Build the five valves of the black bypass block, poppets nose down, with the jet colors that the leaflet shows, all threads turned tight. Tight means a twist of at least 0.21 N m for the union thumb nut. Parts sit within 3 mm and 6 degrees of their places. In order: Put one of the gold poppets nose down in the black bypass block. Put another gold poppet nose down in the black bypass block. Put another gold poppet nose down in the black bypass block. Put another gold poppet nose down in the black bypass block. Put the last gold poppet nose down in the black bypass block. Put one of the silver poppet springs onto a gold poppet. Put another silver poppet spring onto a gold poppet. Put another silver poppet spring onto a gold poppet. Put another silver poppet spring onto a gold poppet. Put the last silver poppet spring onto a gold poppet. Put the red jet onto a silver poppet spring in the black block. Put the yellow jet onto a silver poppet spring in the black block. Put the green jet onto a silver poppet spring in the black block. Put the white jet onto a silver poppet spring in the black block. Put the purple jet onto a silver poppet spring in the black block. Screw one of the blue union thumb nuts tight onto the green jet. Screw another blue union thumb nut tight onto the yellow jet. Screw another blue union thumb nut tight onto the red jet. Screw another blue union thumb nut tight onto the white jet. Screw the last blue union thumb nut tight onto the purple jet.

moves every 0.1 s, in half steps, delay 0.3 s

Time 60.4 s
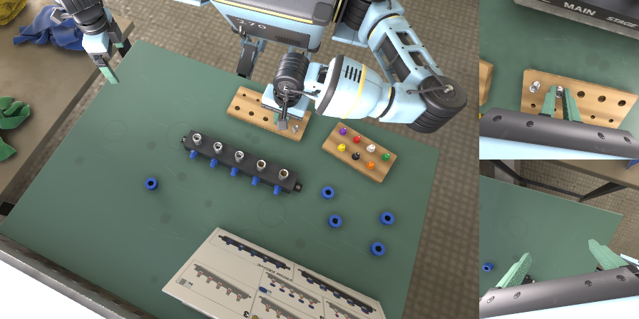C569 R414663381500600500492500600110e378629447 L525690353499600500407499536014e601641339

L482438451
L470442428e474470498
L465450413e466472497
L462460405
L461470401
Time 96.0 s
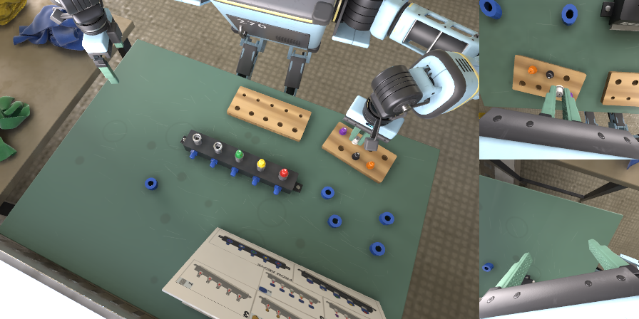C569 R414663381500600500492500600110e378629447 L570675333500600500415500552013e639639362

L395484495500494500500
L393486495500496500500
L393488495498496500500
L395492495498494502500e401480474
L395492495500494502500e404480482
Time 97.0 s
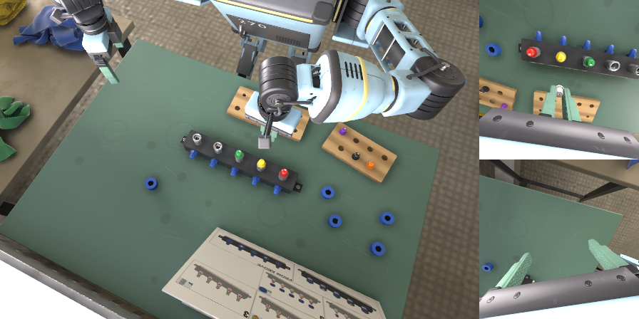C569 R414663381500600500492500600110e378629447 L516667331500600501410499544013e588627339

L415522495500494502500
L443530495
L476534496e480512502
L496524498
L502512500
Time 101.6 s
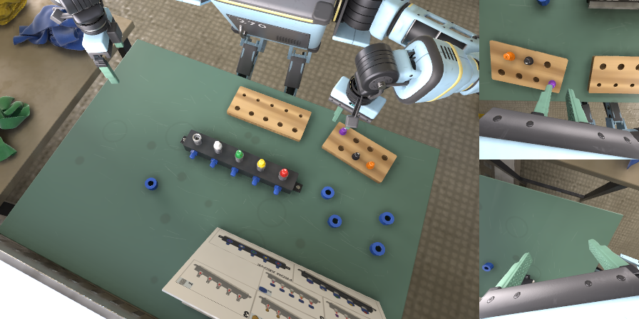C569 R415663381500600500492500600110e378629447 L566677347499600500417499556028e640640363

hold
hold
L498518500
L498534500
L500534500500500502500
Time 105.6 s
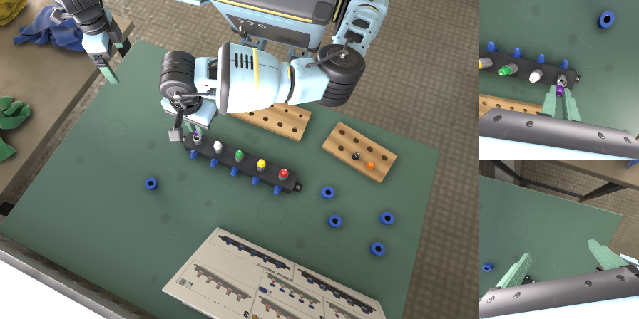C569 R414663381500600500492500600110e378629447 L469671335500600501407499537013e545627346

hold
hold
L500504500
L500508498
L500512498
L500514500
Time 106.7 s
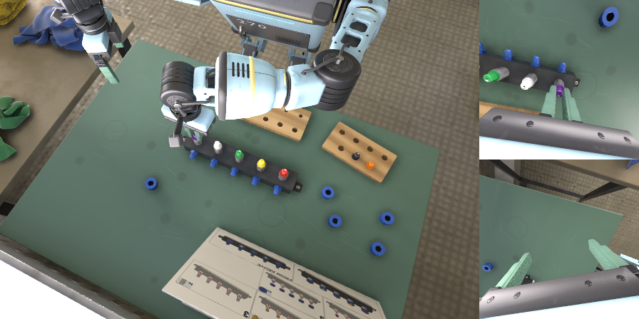C569 R415663381500600500492500600110e378629447 L468677335499600501407498537013e544630346

L500506500
L500504500
hold
hold
L500504500500500500515
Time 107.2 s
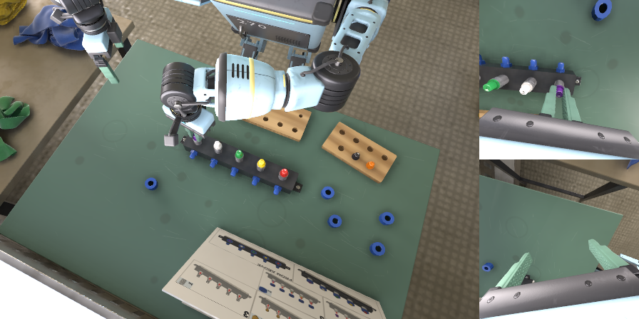C569 R414663381500600500492500600110e378629447 L468678335499600501413499549013e544631345

hold
hold
hold
L500488500
L500468500
L516456495500496500518
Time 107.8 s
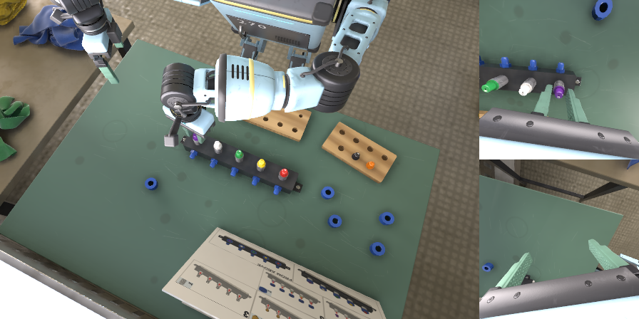C569 R414663381500600500492500600110e378629447 L468678335499600501413499549028e544631345

L543456484500486500500e539470491
L570466472500478500500
L589478466500476500500
L597492464500478500500
L599496463500478500500
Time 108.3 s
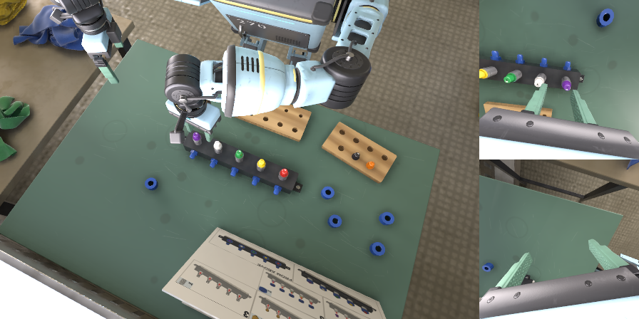C569 R414663381500600500492500600110e378629447 L474669333499600500410499543046e548627345

L599500463502476500500e595498488
L599504463502476500500
L599506463500478498500
L597508466500478498500
L599510463500476500500
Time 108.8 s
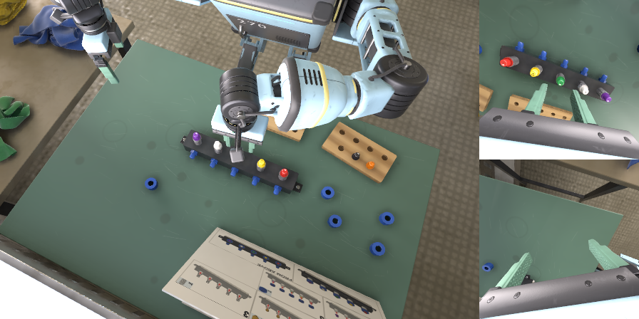C569 R414663381500600500492500600110e378629447 L501667323498600500403498523046e573626339

L599514463500476500500e581508511
L599518463500478500500
L595518464500478500500
L595522466502478498500
L595528466502476498500
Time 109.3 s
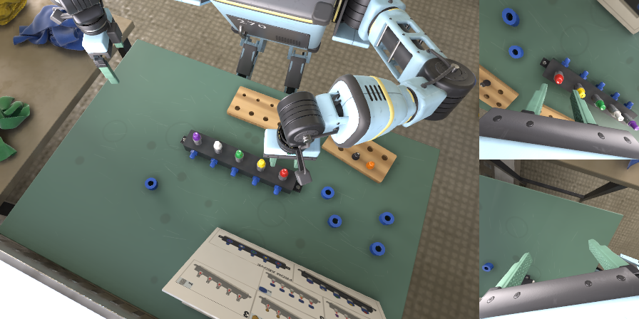C569 R414663381500600500492500600110e378629447 L527670313498600500400498501046e597629340

L584536469500476500500e560518523
L568544474498478500500
L545546484500484498500
L519540492500492500500
L504524498
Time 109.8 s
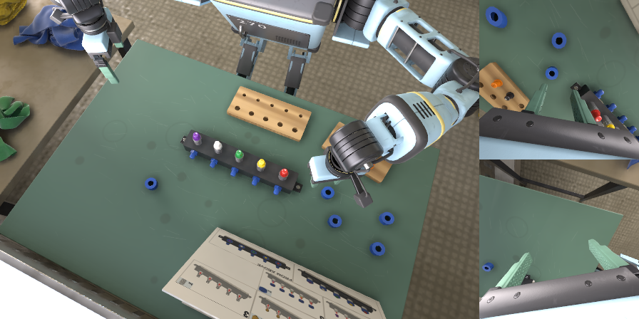C569 R415663381500600500492500600110e378629447 L552678304499600500402499480046e615634345

L498510500
hold
L500500500
hold
L500508500500498500500
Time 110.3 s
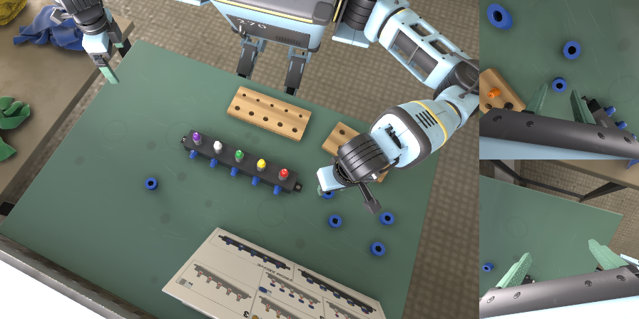C569 R414663381500600500492500600110e378629447 L556685303499600500403499474046e619638347

L500520500500496500500
L500530500500496500500
L500534500500496500500
L500530500
L500522500500498500500
L500512500
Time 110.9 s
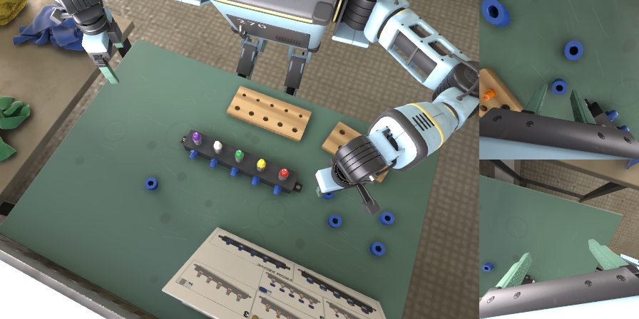C569 R414663381500600500492500600110e378629447 L556689303499600499404499472046e620640347

L500504500
hold
L500500500500500500476
hold
hold
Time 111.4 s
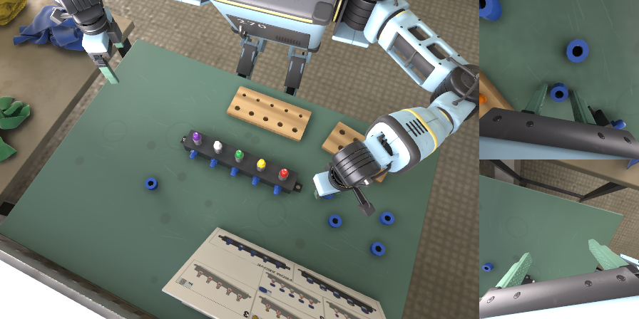C569 R414663381500600500492500600110e378629447 L556694303499600500404499471046e620642347

hold
L500496500
L500482500
L496462500500498500500
Re500500500 L482446506500484500500e484470495
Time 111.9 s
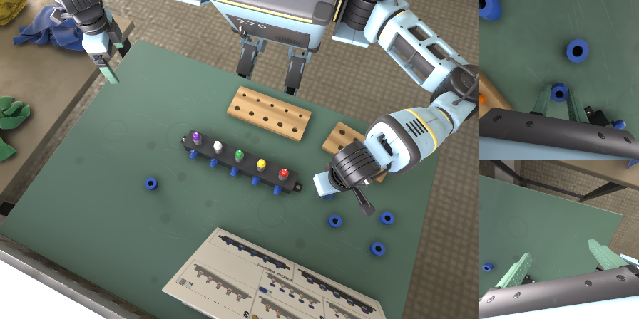C569 R414663381500600500492500600110e378629447 L556694303499600500404499471031e620642347

L465436513500468498500e471462490
L443438519500462498500e459464485
L428446524500462500500e448468482
L418454527500462500500e442470483
L414460529500462500500e432472482
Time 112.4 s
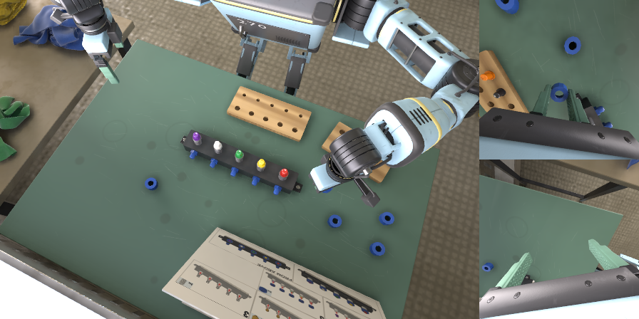C569 R414663381500600500492500600110e378629447 L551682304500600500410499456031e617636346

L410464532500462500500e433474486
L408468532500462500500e427474488
L406474532500462500500e423472492
L406480532500462502500
L408486532498462502500
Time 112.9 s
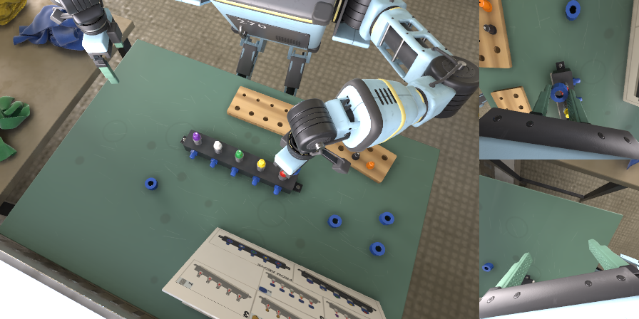C569 R414663381500600500492500600110e378629447 L528670312500600500431500427031e600628341

L410492532498462502500
L422508527500462500500
L441522519500464500500
L469530511500476502500
L490526503e494504499
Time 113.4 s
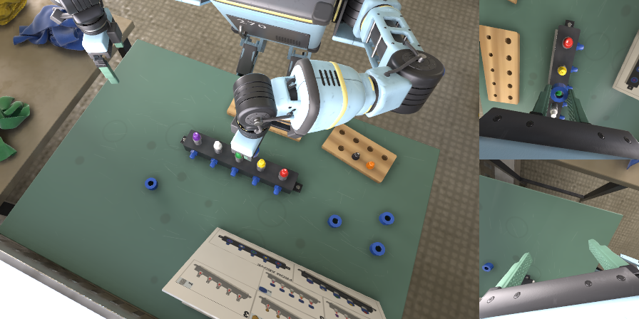C569 R414663381500600500492500600110e378629447 L503666321499600500461500408031e579623340

L500516500
hold
hold
L498510502
L498522502
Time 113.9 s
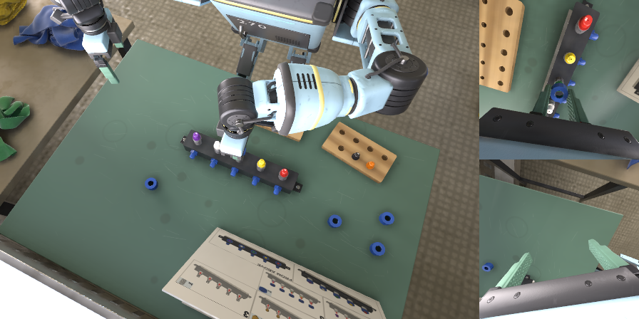C569 R414663381500600500492500600110e378629447 L497672323499600501475500403031e572624340

L498528500
L500526500
L500522500
L500516500
L500510500
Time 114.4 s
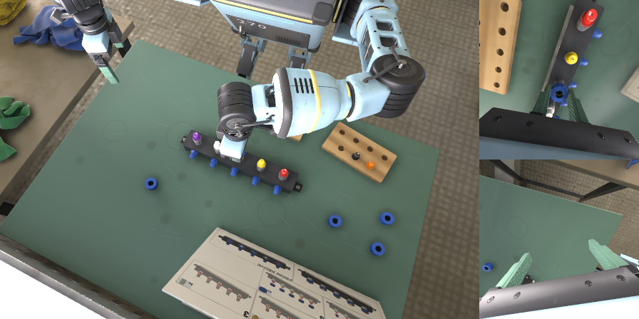C569 R414663381500600500492500600110e378629447 L497676323499600501475500403031e572626339

hold
hold
L500500500500546500500
L500500500500590500500e502508498
L500500500500608500500
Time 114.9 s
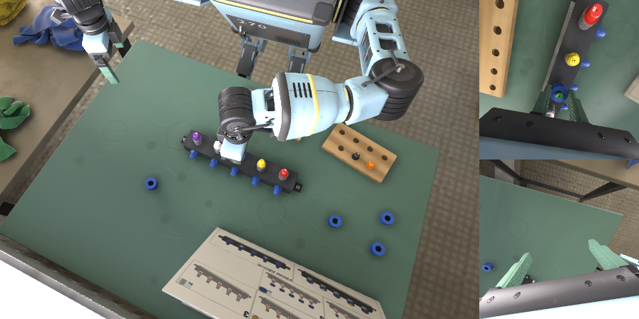C569 R414663381500600500492500600110e378629447 L497679323499600501475500403031e572627339

L500500500500608500500
L500500500502608500500e500510498
L498500500502608500500
L498500500500608500500
L498500500500610500500e498508498
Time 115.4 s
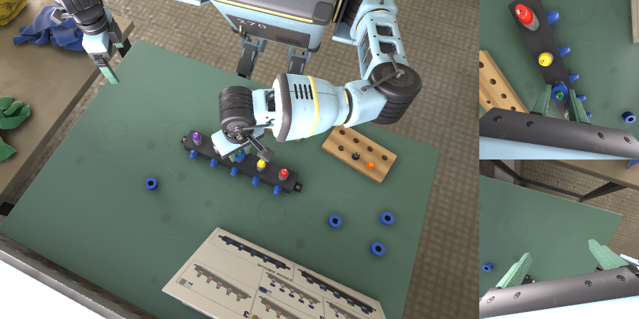C569 R414663381500600500492500600110e378629447 L497679323499600500411499454031e572630338

L498500500500610500500
L498500500500610500500
L496500500500608498500e492508499
L496500500500608498500
L496500500500610500500
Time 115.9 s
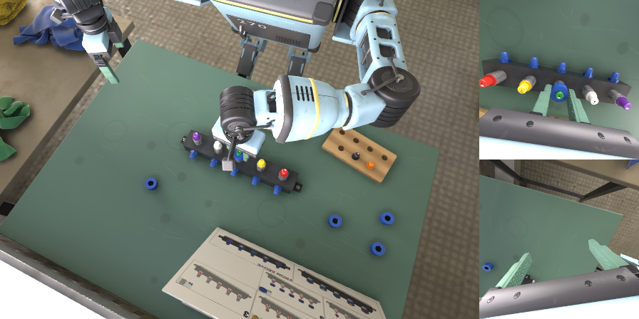C569 R415663381500600500492500600110e378629447 L497679323499600500409499542031e573633338

L496500500500608500500e496506498
L496500500500610500500
L496500500500610500500
L496500500500610500500e494504499
L494500502500610500500
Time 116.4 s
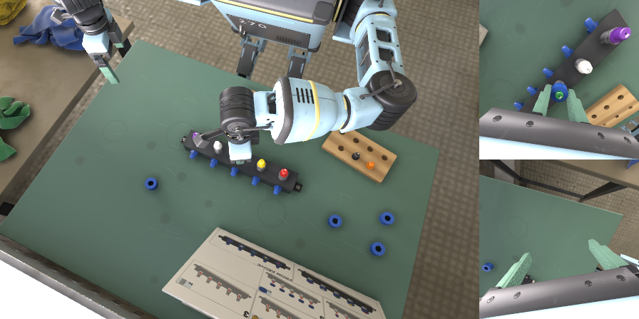C569 R415663381500600500492500600110e378629447 L497679323499600500497500600031e572635337

L494500502500608500500
L496500502502610500500e498502500
L496500502502608500500
L496500502500610500500
L496500502500608500500e498502500
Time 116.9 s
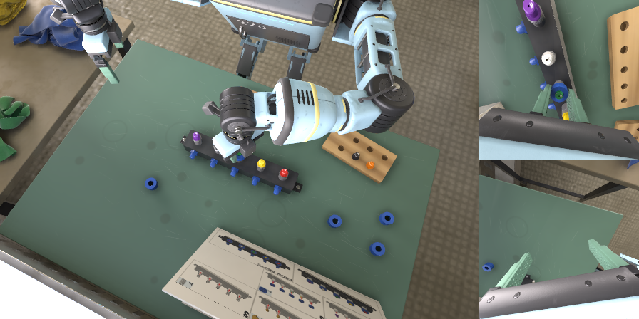C569 R415663381500600499492501600110e378629447 L497679323499600500583501555031e572638337

L496500502502610498500
L496500502500610498500
L496500502500608500500
L498500502500608500500e500502500
L498500502500602500500
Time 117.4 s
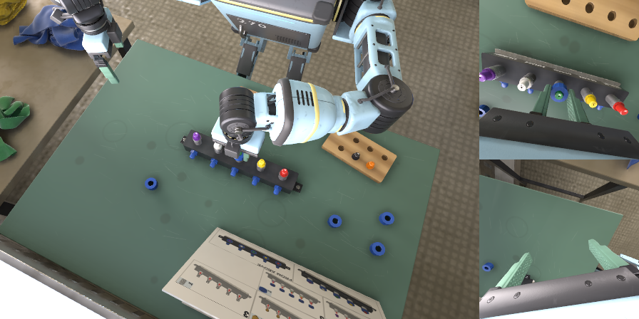C569 R415663381500600500492500600110e378628447 L497679323499600501594501467031e572638337

L498500502500564500500
hold
L498500502500504500500
hold
hold
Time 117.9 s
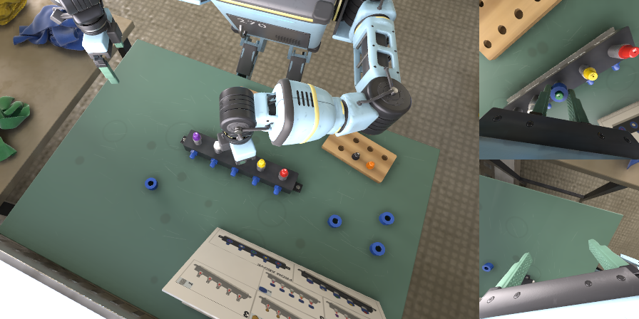C569 R414663381500600500492500600110e378628447 L497680323499600500535501406031e571640337

L498500502500500498511
hold
hold
L500500500500498500500
L500500500500492500500
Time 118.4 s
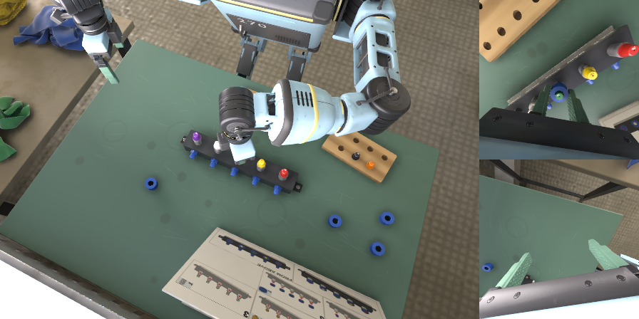C569 R414663381500600500492500600110e378628447 L497680323499600501533501406031e571640337

L500500500500456500500
L500500500500418500500e500496500
L500500500500398500500
L500500498498394500500e506492501
L500498498498394500500
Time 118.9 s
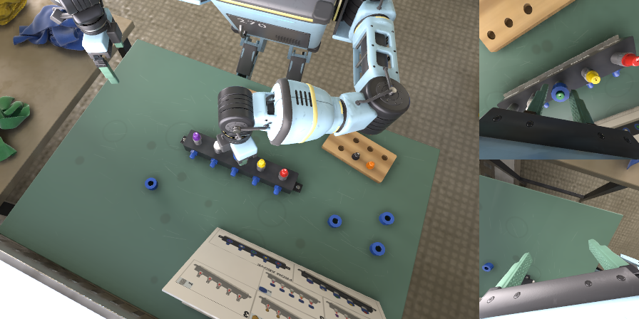C569 R414663381500600500492500600110e378628447 L497680323499600501546501411042e571640337

L500500500500396500500
L500502502500394500500e500498500
L500500500500396500500
Re500502500 L502498500500396500500e504490502
L502500500500394500500
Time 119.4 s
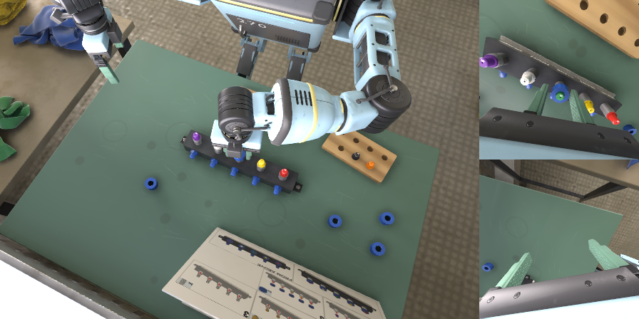C569 R414663381500600500492500600110e378628447 L497680323499600501600501497042e571639337

L500500500498394500500
L500500500498396500500e500492500
L500500500500396500500
L500500500500394500500
L500498500500394500500e502490502
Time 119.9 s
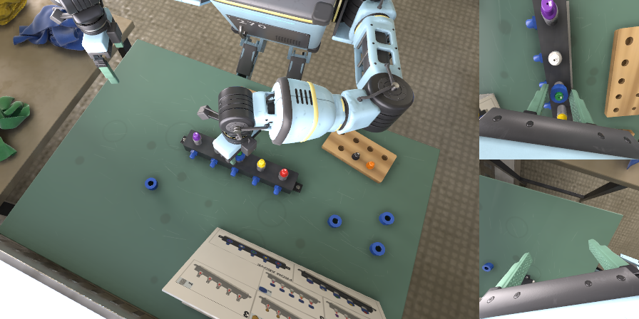C569 R414663381500600500492500600110e378629447 L497680323499600500558500581042e571637337

L500500500500396500500
L500500500498394500500
L500502500500394500500e500490502
L500500500500396500500
L500500500500396500500
